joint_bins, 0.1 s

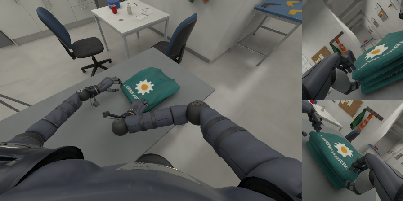R joints 56 -12 -107 89 4 -114 116, 420 125 904, 37 -10 -92, 89 -24 39, 31, tips 15 24 124, 21 70 125, 4 70 125, -13 71 122, -28 73 109. L joints 9 48 -22 79 143 -34 -100, 567 300 895, 50 -44 -74, -56 49 -67, 32, tips 15 -23 124, 21 -70 125, 4 -70 126, -13 -70 122, -28 -73 109. Torso joints 781. Base. Head 8 57. Camera 119 11 1479, 53 8 -84, 15 -99 0

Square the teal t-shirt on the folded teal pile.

127 131 133 136 124 127 120 96 128 126 128 128 130 128 128 130 128 128 130 128 127 130 128 121 134 132 138 126 135 135 96 128 131 128 128 126 128 128 126 128 128 126 128 128 126 128 128 128 128 128 128 128
